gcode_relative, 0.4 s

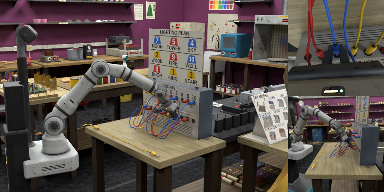R 774 -114 967, 56 14 -82, -23 97 0, 16. Base. Camera -300 -2013 1587, 40 89 -22, 91 -41 0

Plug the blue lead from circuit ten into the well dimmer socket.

G91 G1 X28.1 Y7.5 Z-0.7 A0.0 B0.0 C0.0 S0.3
M100 (base) -0.3 0.0 0.0
